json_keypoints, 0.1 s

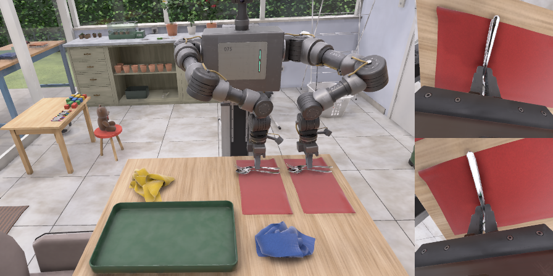R 398 57 42, 0 0 -100, 100 3 0, 6. L 391 276 42, -1 14 -99, 100 3 0, 6. Base. Camera 1459 -66 756, -88 -7 -48, -6 100 -4
{"right": {"points": [398.4, 56.9, 162.0, 384.9, 56.9, 42.0, 411.2, 57.7, 41.9]}, "left": {"points": [392.1, 259.4, 161.2, 404.1, 276.8, 42.3, 377.8, 275.9, 42.4]}, "base": [0.0, 0.0, 0.000]}

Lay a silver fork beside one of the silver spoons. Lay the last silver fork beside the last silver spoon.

{"right": {"points": [399.2, 56.6, 152.8, 386.5, 56.6, 32.9, 411.4, 57.3, 32.8]}, "left": {"points": [392.2, 259.7, 152.0, 403.5, 277.0, 33.1, 378.6, 276.2, 33.2]}}
